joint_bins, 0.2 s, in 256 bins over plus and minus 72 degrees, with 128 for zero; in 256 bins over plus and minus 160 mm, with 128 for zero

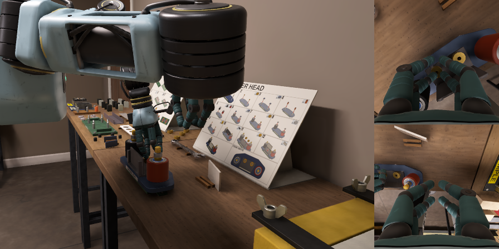R joints 80 60 -66 130 -84 105 -24, 364 -198 206, 0 0 -100, 5 -100 0, 6, tips 19 -11 131, 19 11 131, -19 11 131, -19 -11 131. L joints 118 17 -129 125 -97 46 -18, 360 23 73, 18 -13 -98, -57 -82 1, 7, tips 19 12 131, 19 -11 131, -19 -6 130, -19 15 134. Torso joints 735. Base. Camera 62 -745 334, 46 86 -21, 88 -47 3

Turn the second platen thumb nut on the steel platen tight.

128 128 128 128 128 128 128 16 128 128 128 128 128 128 128 128 128 128 128 128 127 125 130 123 136 137 164 16 128 128 128 128 128 128 128 123 129 128 126 126 128 128 128 128
